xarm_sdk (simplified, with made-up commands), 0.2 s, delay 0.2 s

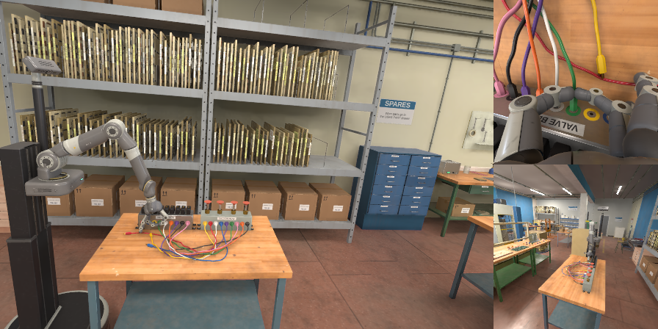R 634 27 56, 24 -4 -97, -97 4 -25, 0, tips 0 -14 160, 30 108 169, 0 7 161, -30 109 169. Base. Camera 864 -1672 925, 18 95 -24, 98 -17 8
arm.set_servo_cartesian([633.7, 26.6, 55.7, -165.8, -1.8, -92.5])
arm.set_gripper_position(0)
arm.move_thumb(0.0, -13.8, 159.5)
arm.move_index(30.3, 107.8, 169.3)
arm.move_middle(0.0, 7.0, 161.5)
arm.move_ring(-30.3, 108.9, 169.0)
base.move(0.0, 0.0, 0.0)

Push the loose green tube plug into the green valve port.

arm.set_servo_cartesian([634.0, 52.8, 56.5, -165.8, -1.2, -91.9])
arm.set_gripper_position(1)
arm.move_thumb(0.0, -3.3, 153.0)
arm.move_index(30.3, 106.9, 170.3)
arm.move_middle(0.0, -7.5, 152.5)
arm.move_ring(-30.3, 107.8, 169.1)
base.move(0.0, 0.0, -0.1)
